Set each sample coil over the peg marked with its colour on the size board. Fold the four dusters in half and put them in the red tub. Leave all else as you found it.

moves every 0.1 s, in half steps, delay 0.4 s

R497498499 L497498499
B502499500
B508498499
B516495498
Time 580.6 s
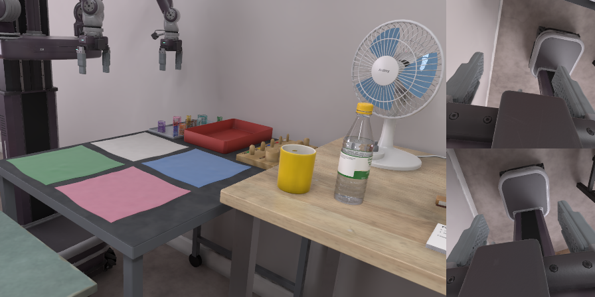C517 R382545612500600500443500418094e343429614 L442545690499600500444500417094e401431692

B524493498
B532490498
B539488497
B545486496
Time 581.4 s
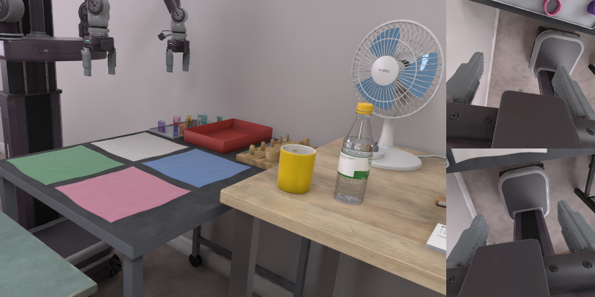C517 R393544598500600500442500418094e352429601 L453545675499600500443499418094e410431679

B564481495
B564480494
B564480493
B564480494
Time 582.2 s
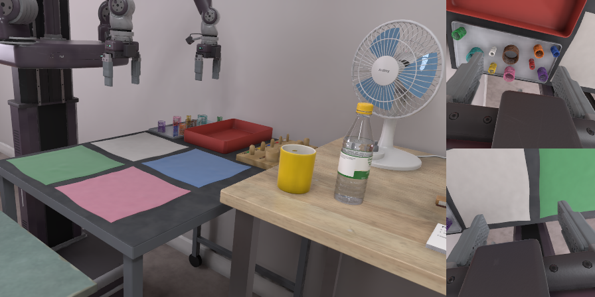C517 R425544551500600500440500420094e384429557 L488545625499600500440499420094e445431632

B543487496
B537489497
B530491497
B522493498
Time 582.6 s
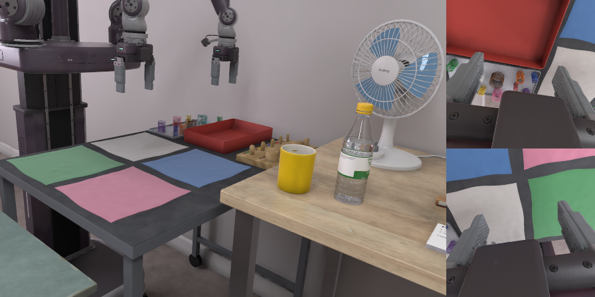C517 R440545528500600501438500421094e399429535 L504545602499600500439500421094e461431609

B514495499
B507498499
hold
hold
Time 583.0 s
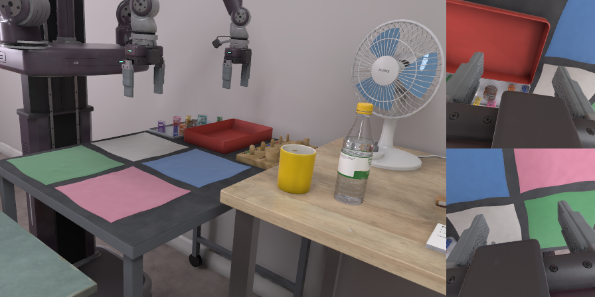C517 R449545514500600501438500422094e409429520 L514545587499600500438500421094e472431594

hold
hold
hold
hold
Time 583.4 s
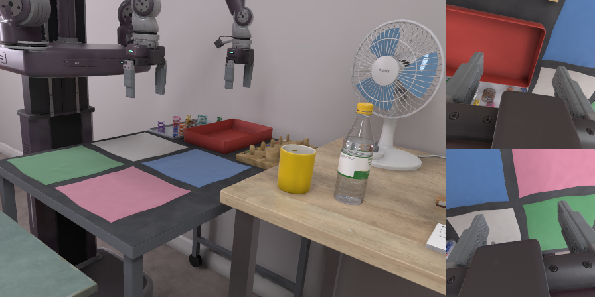C517 R450544512500600500437500422094e411429517 L515545585499600500438500422094e474431590

hold
hold
L500502509499494498500
L504506521499490498495
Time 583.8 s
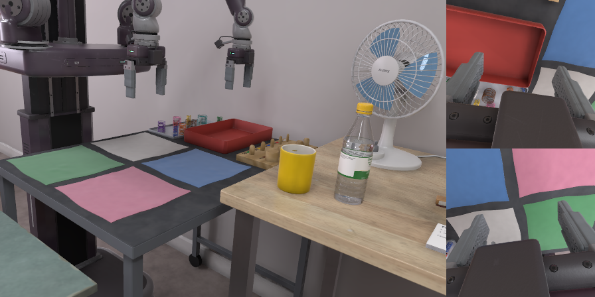C517 R450545512500600500437500422094e412429517 L515545585499600500438499422094e474431590

L505508533498484496500
L508512543500478496495
L508516556500472496500
L510518564497468495495
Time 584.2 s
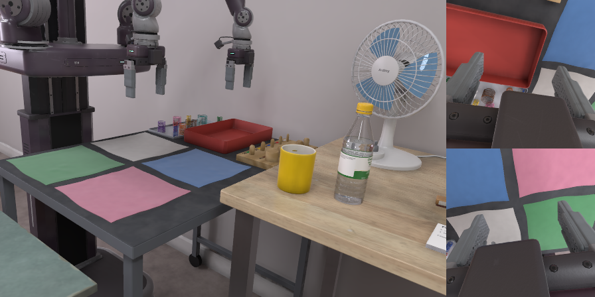C517 R450544512500600500437500422094e411429517 L516546587499600500440499420093e475432590

L508520570496466493500
L505520572498466492495
L500520572501466493500
L498520571501466493495
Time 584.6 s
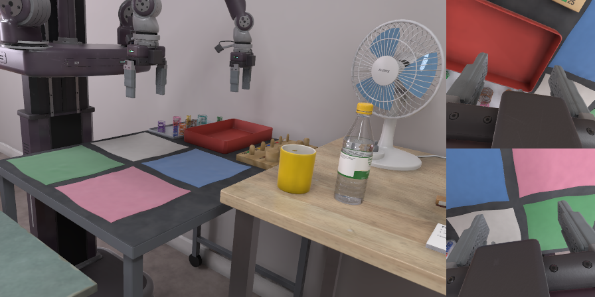C517 R450544512500600500437500422094e411429517 L518549597502600499456500410078e477434596

L494518572501466493500
L492518573501466493495
L490520572501466493500
L485520573501466493495
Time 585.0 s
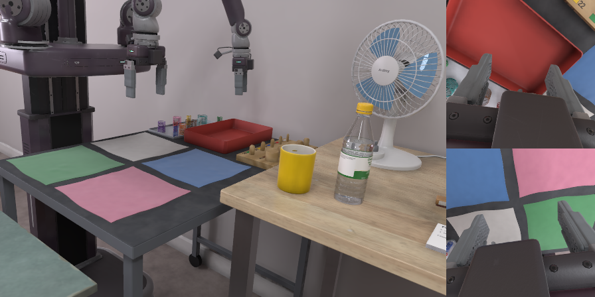C517 R450544512500600500437500422094e411429517 L519554613508600498481500402068e479437605

L482520574501466493500
L479520573502466495495
L476520573504466494500
L473520572504466494495
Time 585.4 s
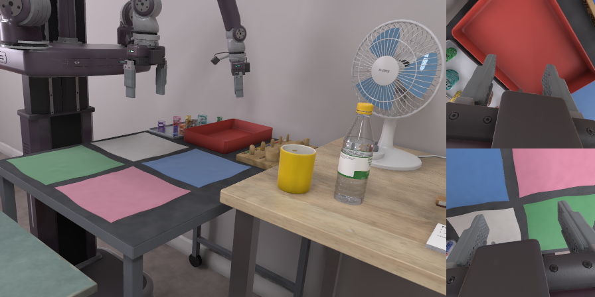C517 R450544512500600500437500422094e411429516 L518559629513599501507500400058e479440615

L469520572504466494500
L466520571504466494495
L462520571505466493500
L458524568506466495496
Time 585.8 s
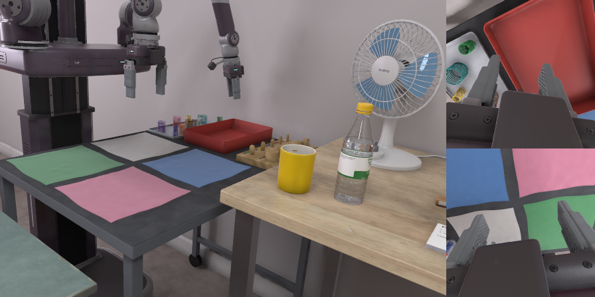C517 R450544512500600500437500422094e411429516 L514564645517598505532500405048e478444625

L456530565504466496500
L459536557504470496500
L472544537503482496500
L485550514502492499500
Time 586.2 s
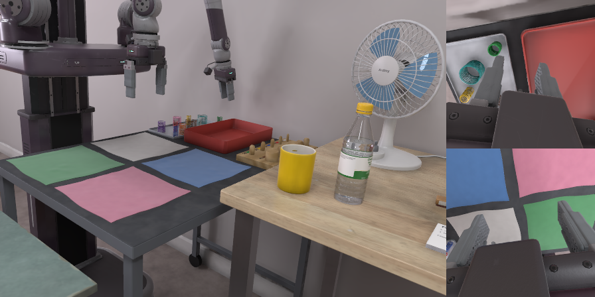C517 R450544512500600500437500422094e411429516 L507569661519597512556500417039e474448634

L494542501
L497528499
L499512498
hold
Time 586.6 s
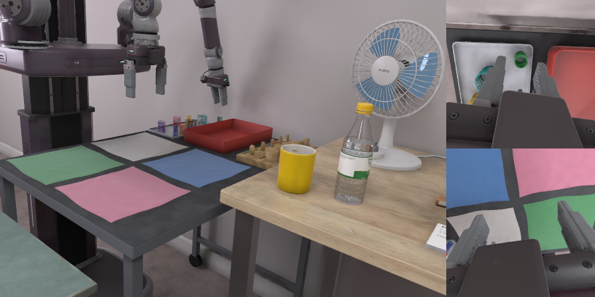C517 R450544513500600500437500422094e411429516 L501578671519597517570500428040e471457641

L496498497
hold
hold
hold
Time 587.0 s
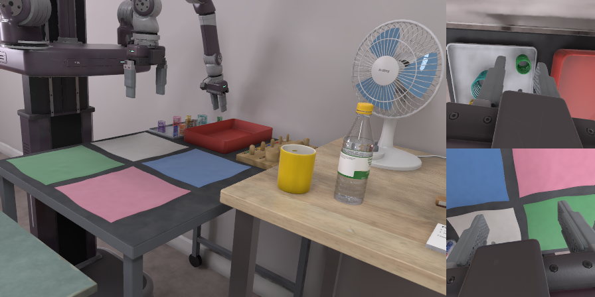C517 R450544512500600500437500422094e411429516 L501584671518597518570500429040e471463642

hold
hold
L497496499
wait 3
L498506496
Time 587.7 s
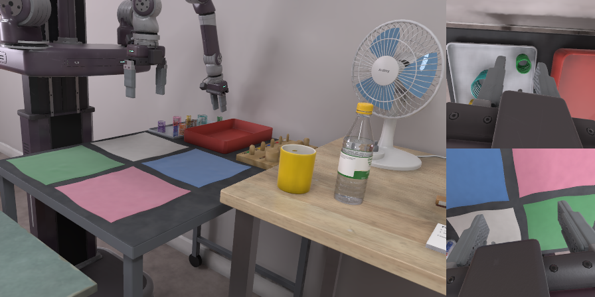C517 R450544512500600500437500422094e411429516 L500584671518597518570500429040e471463642

L500514491
L502520490500502500500
L502526490
L499530494
L498530496
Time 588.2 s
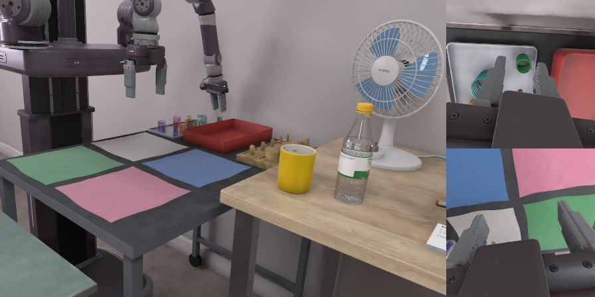C517 R450544512500600500437500422094e411429516 L500584671518597518570500428040e471464642

L499526498
L499522498
L499518498
L500512500
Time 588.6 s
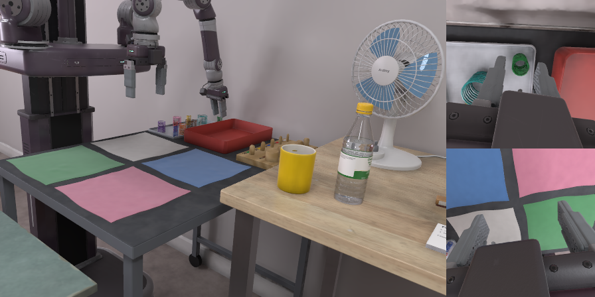C517 R450544512500600500437500422094e411429516 L501590669518597518569500428040e472469641

hold
hold
L497498499
L497498499
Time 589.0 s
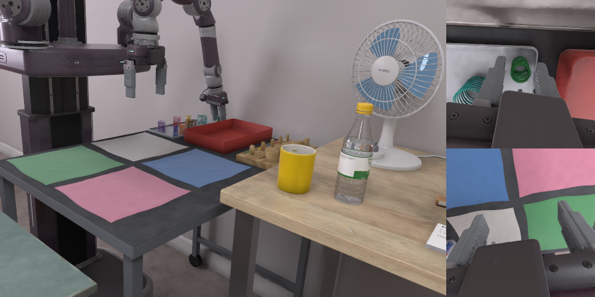C517 R450544512500600500437500422094e411429516 L501596669518597518569500428040e472475641

L497498499502502499497
hold
L497498499500500500497
L500496500500500500497
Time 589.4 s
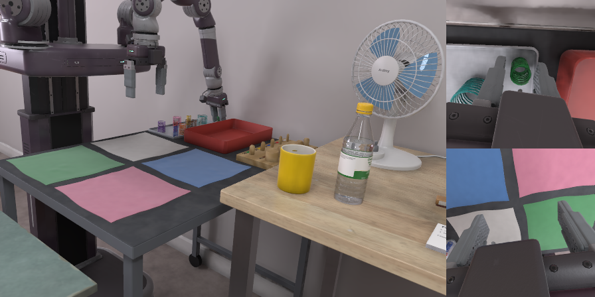C517 R450544512500600500437500422094e411429516 L501597669518597518569500428040e472476641

L499498498500500500497
L497498499499500498497
L497498499499500498497
L497498499500500500497
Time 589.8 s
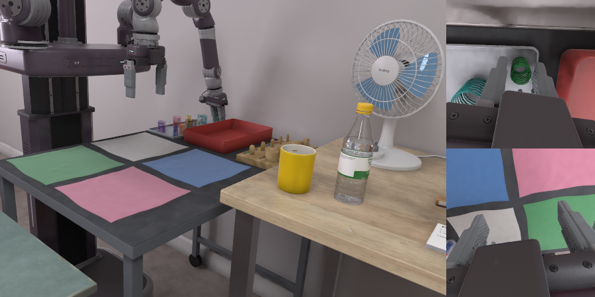C517 R450544512500600500437500422094e411429516 L501597669519597518569501427035e472476640

L497498499500500500497
L497498499500500500497
L497498499500500500497
L499498498500500500497
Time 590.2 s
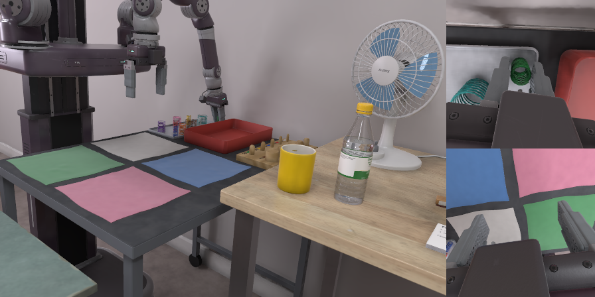C517 R450544512500600500437500422094e411429516 L501597669519596518569500427029e470477639

hold
hold
hold
hold
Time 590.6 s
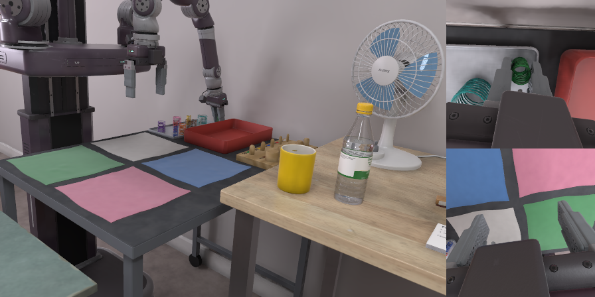C517 R450544512500600500437500422094e411429516 L501597669519597518569500427025e471476640

L497484499500500500497
L497466499
L497450499
L501438497
L514430484500506500500
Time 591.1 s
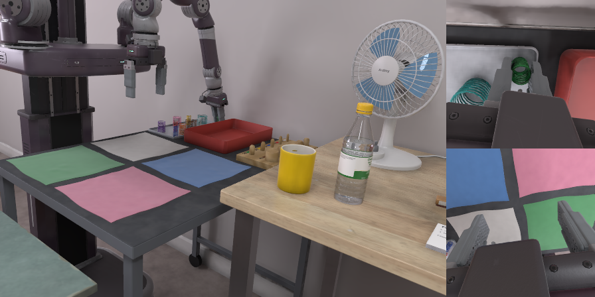C517 R450544512500600500437500422094e411429516 L501596668519597518569500427024e471476640

L530432467500512500500
L545452446500518500500
L557476431498524501500
L560490423498528501500
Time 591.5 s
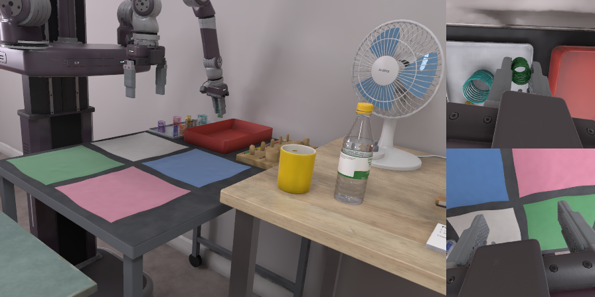C517 R450544512500600500437500422094e411429516 L502585668519596518568500427024e471466640

L559496417500528500500
L555498414500526500500
L552498411500526500500
L548496409500528500500
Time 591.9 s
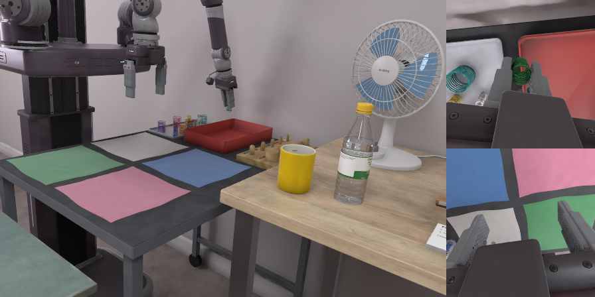C517 R450544512500600500437500422094e411429516 L512576656522597515557500418024e477456633

L544496406500528500500
L536498403499526498500
L534498402499526498500
L528496401498528501500
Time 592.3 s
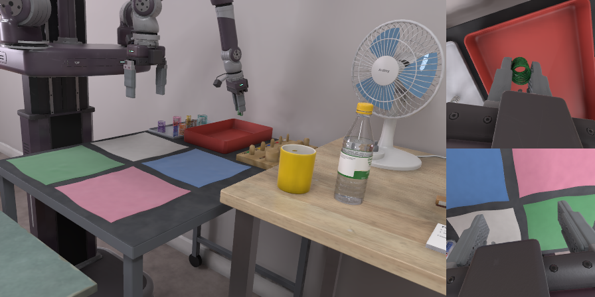C517 R450544512500600500437500422094e411429516 L523576638524597511539501408024e485455623

L523496399498528501500
L518496399499526498500
L515496396499526498500
L509496397500526500500
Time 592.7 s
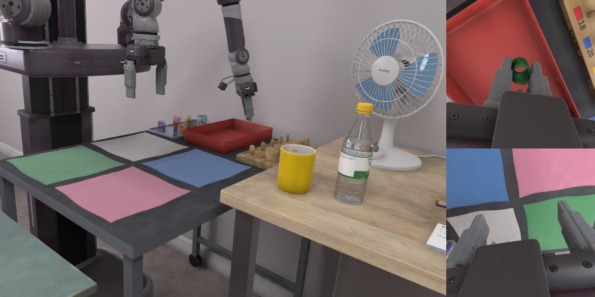C517 R450544512500600500437500422094e411429516 L531576617526597506520501402024e490455610

L503498395500526500500
L499496395500526500500
L495496397500526500500
L490500400500526500500
